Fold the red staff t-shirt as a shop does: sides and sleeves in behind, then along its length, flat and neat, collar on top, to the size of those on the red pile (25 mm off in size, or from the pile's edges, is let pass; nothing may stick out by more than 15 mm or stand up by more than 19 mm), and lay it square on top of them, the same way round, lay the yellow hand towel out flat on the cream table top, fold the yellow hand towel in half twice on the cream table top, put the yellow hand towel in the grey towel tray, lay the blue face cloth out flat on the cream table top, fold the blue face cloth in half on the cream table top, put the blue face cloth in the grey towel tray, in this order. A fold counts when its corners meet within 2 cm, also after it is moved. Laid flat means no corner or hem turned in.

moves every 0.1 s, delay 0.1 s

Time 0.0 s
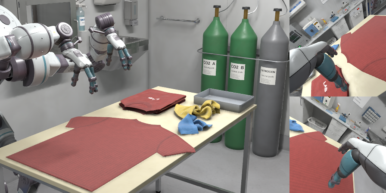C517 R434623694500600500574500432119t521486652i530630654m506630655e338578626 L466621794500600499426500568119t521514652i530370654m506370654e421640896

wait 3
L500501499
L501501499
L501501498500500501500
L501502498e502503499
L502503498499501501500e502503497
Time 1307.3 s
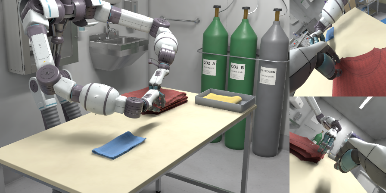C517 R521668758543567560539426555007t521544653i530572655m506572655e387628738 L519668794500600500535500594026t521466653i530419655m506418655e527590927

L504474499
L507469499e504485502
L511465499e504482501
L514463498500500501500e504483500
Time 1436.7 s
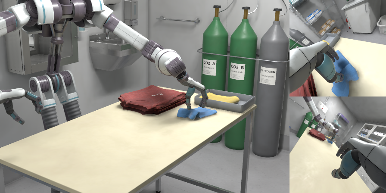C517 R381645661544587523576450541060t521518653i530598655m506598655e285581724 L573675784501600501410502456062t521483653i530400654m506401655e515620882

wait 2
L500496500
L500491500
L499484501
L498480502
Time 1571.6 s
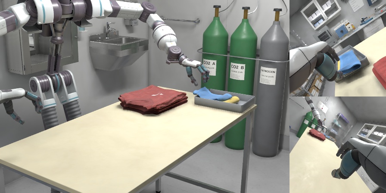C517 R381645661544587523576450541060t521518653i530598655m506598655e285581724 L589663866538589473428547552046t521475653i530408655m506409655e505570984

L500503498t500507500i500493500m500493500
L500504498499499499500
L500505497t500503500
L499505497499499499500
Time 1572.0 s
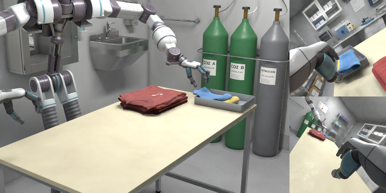C517 R381645661544587523576450541060t521518653i530598655m506598655e285581724 L589664866539588472428548551060t521482653i530401655m506402655e505571983

L500505498499498499500
L500505498e503502496
L500506497
L501505497500499499500
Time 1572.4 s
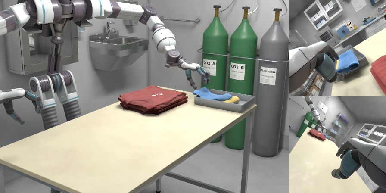C517 R381645661544587523576450541060t521518653i530598655m506598655e285581724 L589666864541587472428549549061t521483653i530401655m506401655e506573982

L500507499
L501505499
L501505498
L500505498499500500500
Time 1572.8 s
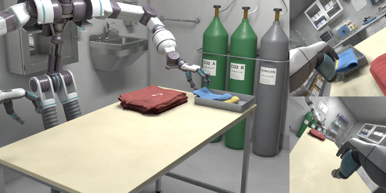C517 R381645661544587523576450541060t521518653i530598655m506598655e286581724 L589669864542587473428550548061t521483653i530401655m506401655e507575980

L500505498
L501505498
L501506498
L502506499
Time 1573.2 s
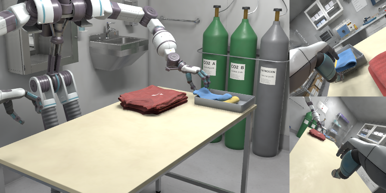C517 R381645661544587523576450541060t521518653i530598655m506598655e286581725 L589671863542586472428550548061t521483653i530401655m506401655e507577979

L502505499
L501505499
L501505498
L502505498
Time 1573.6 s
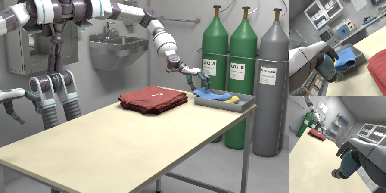C517 R381645661544587523576450541060t521518653i530598655m506598655e286581725 L590674862542586472428550548061t521483653i530401655m506401655e507579978

L502505498
L503504498
L504501497
L505500497
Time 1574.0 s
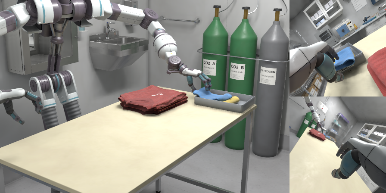C517 R381645661544587523576450541060t521518653i530598655m506598655e285581724 L591675861542586472428550548061t521483653i530401655m506401655e508581977

L505500497
L505500496
L505500496
L504500496
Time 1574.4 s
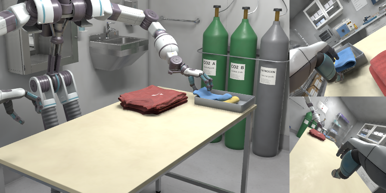C517 R381645661544587523576450541060t521518653i530598655m506598655e286581725 L593675860542586472428550548061t521483653i530401655m506401655e508582976

L504500497
L504500497
L504500497
L503500498
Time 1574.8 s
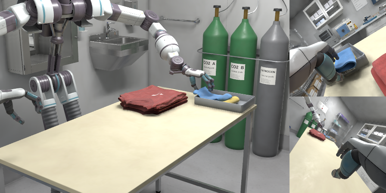C517 R381645661544587523576450541060t521518653i530598655m506598655e286581725 L595675858542586472428550548061t521483653i530401655m506401655e509583974

L502500499
hold
hold
hold
L499501501t500495500i500503500m500504500
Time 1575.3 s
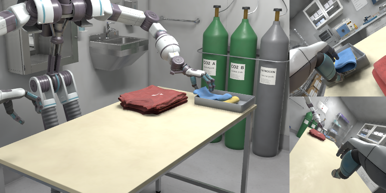C517 R381645661544587523576450541060t521518653i530598655m506598655e286581725 L596675858542586472428550548061t521483653i530401655m506401655e509584974

L498501501500501499500t500497500i500501500m500501500
L498501502499502498500t501492499i500505500m500503499
L497501503498502497500t500498500i500502500m500502500
L496501503497503496500t500497500i500502500m500502500
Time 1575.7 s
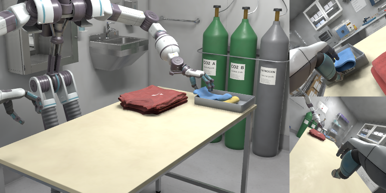C517 R381645661544587523576450541060t521518653i530598655m506598655e286581725 L595676858543585470430553549052t522477653i530405655m506405654e509584975

L495502503497504495500t500492499i500506499m500504499
L495502503497504495500t500501500i500501500m500501500
L496501502496504496500
L498501501496505496500
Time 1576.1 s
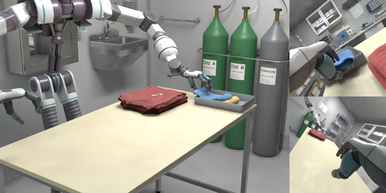C517 R381645661544587523576450541060t521518653i530598655m506598655e286581725 L593676859547581464436559550047t522475653i530408654m506407654e507585976

L499501500496505496500m500499500
L499500500496504496500
L500500500496504496500
L500499500496504496500
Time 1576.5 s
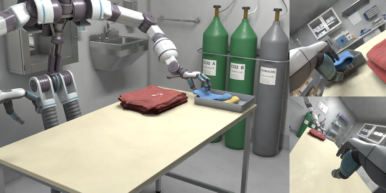C517 R381645661544587523576450541060t521518653i530598655m506598655e285581725 L593676859549576456444566550051t521478653i530406655m506406654e506587977

L499500500496504496500
L499499500497503497500
L500499500498503498500
hold
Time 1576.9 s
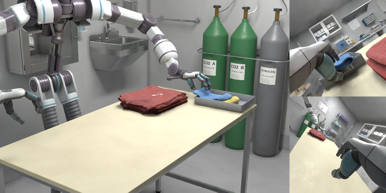C517 R381645661544587523576450541060t521518653i530598655m506598655e285581724 L593675859550571450450571550052t521478653i530406655m506406654e505589977

L500501500499500499500
hold
L500500500500500500500
hold
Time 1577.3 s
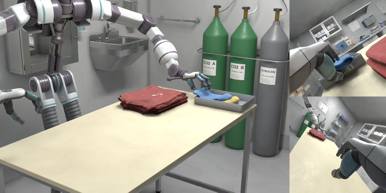C517 R381645661544587523576450541060t521518653i530598655m506598655e285581724 L593675859551570449451572550052t521478653i530406655m506406654e505589977

L500500500
L500500500
L500499500
L501497500
L501495499
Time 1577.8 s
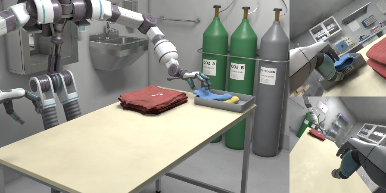C517 R381645661544587523576450541060t521518653i530598655m506598655e286581725 L593675859550570449451572550052t521478653i530406655m506406654e505589977

L501494499
L501494499499501500500
L501495500
L500495500500500500500
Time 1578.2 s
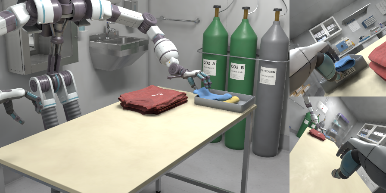C517 R381645661544587523576450541060t521518653i530598655m506598655e286581725 L593672858550569448451572550052t521478653i530406655m506406654e505588977

L500494500
L500494500
L500494500
L500494500
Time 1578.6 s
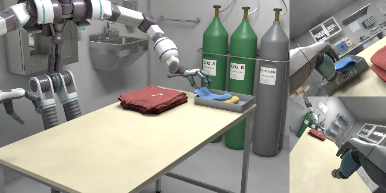C517 R381645661544587523576450541060t521518653i530598655m506598655e286581725 L593670859550570449451572550052t521478653i530406655m506406654e505586978

L500494500
L500494500
L500496500
L500497500
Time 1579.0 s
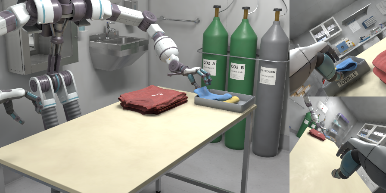C517 R381645661544587523576450541060t521518653i530598655m506598655e286581725 L593668859550569449451572550052t521478653i530406655m506406654e505585979

hold
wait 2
Lt500498500i500502500m500502500
L501500499t500494500i500505500m500506500
L501500499500499501500t500491500i500509500m500509500
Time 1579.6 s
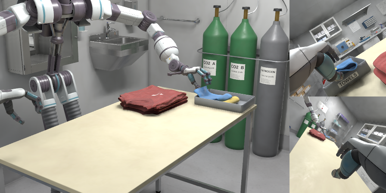C517 R381645661544587523576450541060t521518653i530598655m506598655e286581725 L593667859550569449451572550051t521478653i530407655m506406654e505584979

L501501499501499501500t500489500i500510500m500510500
L502501498502499501500t500498500i500502500m500501500e503497498
L502500498502498501500t500493498i500505499m500502499
L502500498501498501500t500499500i500503500m500503500
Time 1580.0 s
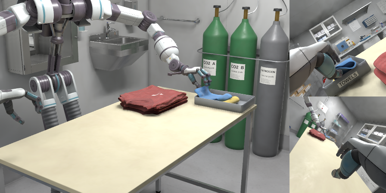C517 R381645661544587523576450541060t521518653i530598655m506598655e285581724 L594668858550571450450571550031t522468653i530416655m506416655e506584979

L502501499501498502500t500501500i500501500m500501500
L502502499502498502500t500495499i500503499m500502499
L502501499502498502500t500500501i500501500m500501500
L502502499502498502500t500499500i500501500m500501500
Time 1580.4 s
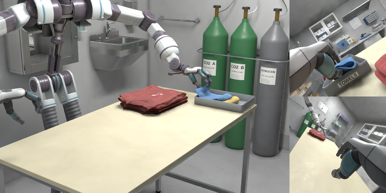C517 R381645661544587523576450541060t521518653i530598655m506598655e285581724 L595668857550573453447568550028t522466653i530419654m506417654e506584978

Lt500494499i500504500m500503500
L501501499501499501500t500499500i500499500m500501500
Lt500497500i500501500
Lt500504501i500497501
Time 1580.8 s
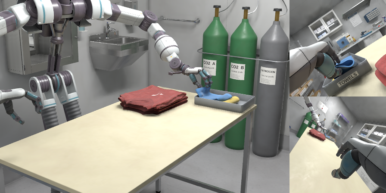C517 R381645661544587523576450541060t521518653i530598655m506598655e285581724 L595669857549575456444566550021t522462652i530422654m506420654e507584978

hold
hold
Lt500501500
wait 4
L500500500501500501500
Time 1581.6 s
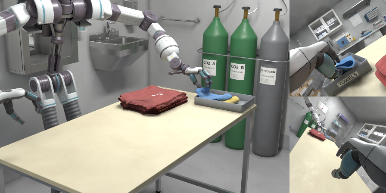C517 R381645661544587523576450541060t521518653i530598655m506598655e285581724 L595669857549575456444566550026t522465653i530419655m506419654e507584977

L501500499503499503500
L502500499504499505500
L502501499505499506500
L503501498507499507500
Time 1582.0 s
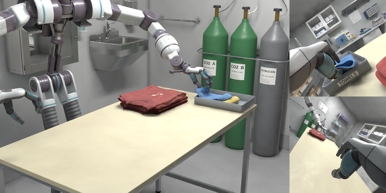C517 R381645661544587523576450541060t521518653i530598655m506598655e285581724 L596669857545580460440561552026t522465653i530419655m506419654e507583977

L503501497507498508500
L503500497507498508500
L502501498507498508500
L503501499507499507500
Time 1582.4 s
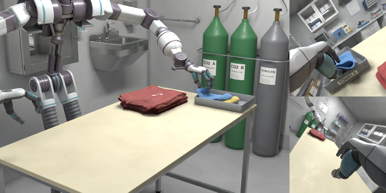C517 R381645661544587523576450541060t521518653i530598655m506598655e285581724 L597670856537588469432548556026t522465653i530419655m506419654e510580975

L502501499506499506500
L501500499504499505500
L500500499
L500500500501500501500
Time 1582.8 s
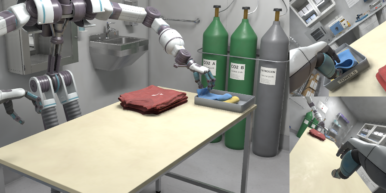C517 R381645661544587523576450541060t521518653i530598655m506598655e285581724 L597670856530593476428538558026t522465653i530419655m506419654e512577973

L500500500
hold
hold
hold
L501501499501500501500
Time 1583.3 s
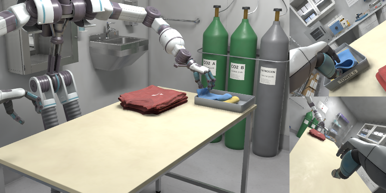C517 R381645661544587523576450541060t521518653i530598655m506598655e285581724 L597670856529593477428537558026t522465653i530419655m506419654e512577972

L501501499502500503500
L502501499503499505500
L503502498505499506500
L503503498506499507500
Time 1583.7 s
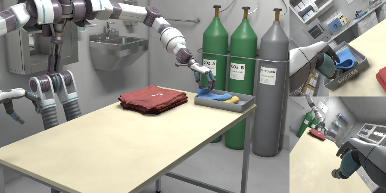C517 R381645661544587523576450541060t521518653i530598655m506598655e285581724 L598671856525595480425531559026t522465653i530419655m506419654e514576971

L503502498506499507500
L502501498505499506500
L502501499504500505500
L501501499502500503500
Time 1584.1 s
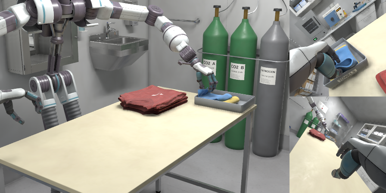C517 R381645661544587523576450541060t521518653i530598655m506598655e285581724 L598672855516598488422520560025t522465653i530419655m506419654e517574967

hold
hold
hold
L499500501t500498500i500504499m500501500
L499500502t500495500i500506499m500504500
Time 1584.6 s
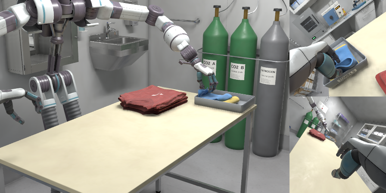C517 R381645661544587523576450541060t521518653i530598655m506598655e285581724 L598672855514598489422518560025t522465653i530419655m506419654e518573966

L498501502i500505500
L497501502t500496500i500504500m500504500
L497500502t500496500i500504500m500504500
L497500503t500496500i500505500m500504500
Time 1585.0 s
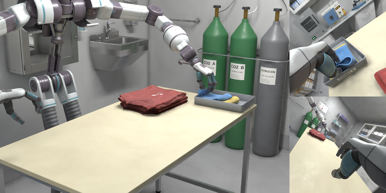C517 R381645661544587523576450541060t521518653i530598655m506598655e285581724 L597673856514598489422518560015t522460653i530425654m506424654e517573966

L497500502t499496500i500504500m500504500
L498500502t499496500i500505500m500504500
Lt500496500i500505500m500504500
Lt500496500i500505500m500504500
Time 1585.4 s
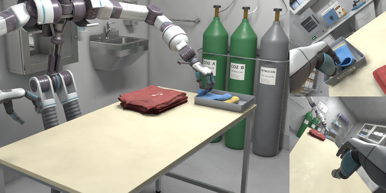C517 R381645661544587523576450541060t521518653i530598655m506598655e285581724 L596672857514598489422518560005t521455653i530430655m506429654e516573968

Lt500495500i500506500m500504501
L500501500t500499499i500508499m500505500
Lt500499499i500504499m500506500
Lm500506499
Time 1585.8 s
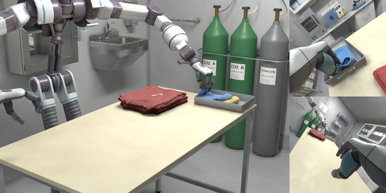C517 R381645661544587523576450541060t521518653i530598655m506598655e285581724 L596672857514598489422518560002t521456654i530433656m506433655e516573968

Lt500496499i500505498m500501499
L500501500501500500500t501489497i500509497m500501498
Lt501482495i499512496m501503498
Lt502478493i499514494m501505497
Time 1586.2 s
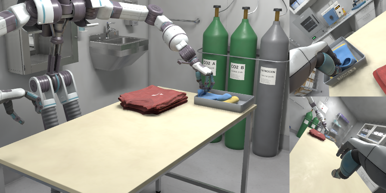C517 R381645661544587523576450541060t521518653i530598655m506598655e285581724 L596672857514599490422517560001t521457654i530437655m506435654e517573967

hold
L500500500i499515494m500505498
Lt502481494
L500499500
L501496500
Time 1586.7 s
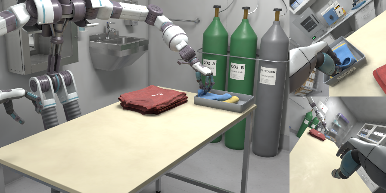C517 R381645661544587523576450541060t521518653i530598655m506598655e285581724 L596673857514599490422517560000t521455654i531435656m506436654e517573967

L502491499
L502485498499499500500
L503481497
L503479497e501490501
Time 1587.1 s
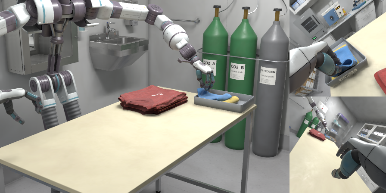C517 R381645661544587523576450541060t521518653i530598655m506598655e285581724 L597669856514598489422518560000t521455654i530435656m506436654e516572968

L504478496500499500500
L505479496
L505482496
L506483495500499500500
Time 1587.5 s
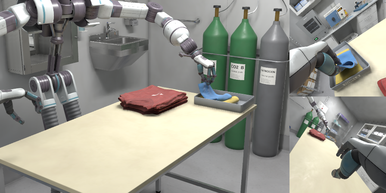C517 R381645661544587523576450541060t521518653i530598655m506598655e285581724 L599660855514598489421518558000t521455654i530435656m506436654e516568969

L507482494499499499500
L508482493
L508482493499500499500
L509482493499500499500
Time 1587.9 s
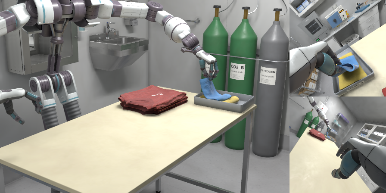C517 R381645661544587523576450541060t521518653i530598655m506598655e285581724 L602652853515598489420519558000t521455654i530435656m506436654e517567968

L509482493499499498500
L509482493
L510482493499499499500
L511482492
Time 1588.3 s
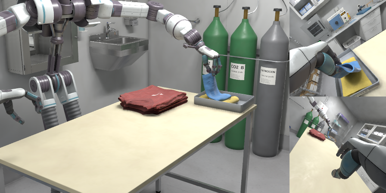C517 R381645661544587523576450541060t521518653i530598655m506598655e285581724 L606644849517598487420521557000t521455654i530435656m506436654e518566966

L511482491499500498500
L511482491
L512482491499499498500
L512482491499499498500
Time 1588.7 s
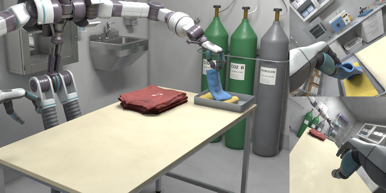C517 R381645661544587523576450541060t521518653i530598655m506598655e285581724 L610636846519597486421523556000t521455654i530435656m506436654e520566964

L511483491499499498500e504495493
L511484491499499498500
L511484491
L510485491499499499500
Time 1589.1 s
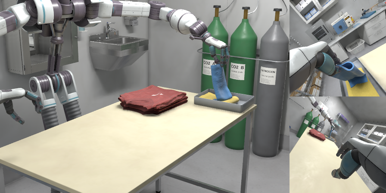C517 R381645661544587523576450541060t521518653i530598655m506598655e285580724 L616628842522596485420527554000t521455654i530435656m506436654e522564960

L511483492499499498500
L511484492499499498500
L510485491499500498500
L511488491499500498500
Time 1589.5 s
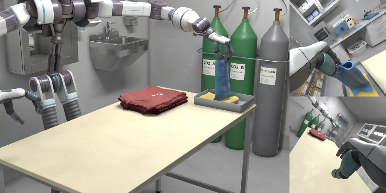C517 R381645661544587523576450541060t521518653i530598655m506598655e285581724 L620622838524596484420529553000t521455654i530435656m506436654e524564957

L513490491499500498500
L515491489498500498500
L516492488498500498500
L519493487499499498500
